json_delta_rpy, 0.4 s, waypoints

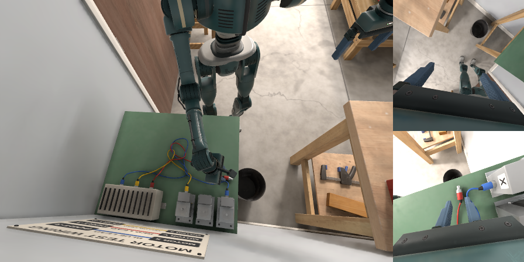R 596 -197 55, 15 33 -93, 91 -42 0, 30. L 374 283 371, 0 0 -100, 0 -100 0, 110. Base. Camera 718 -259 838, -41 0 -91, 22 97 -10

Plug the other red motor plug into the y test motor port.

{"right": {"position": {"x": 7.5, "y": 7.7, "z": -36.0}, "rotation": {"roll": -0.5, "pitch": 0.1, "yaw": -2.6}, "grip": 0.20}, "left": {"position": {"x": 0.1, "y": 0.0, "z": -0.1}}}
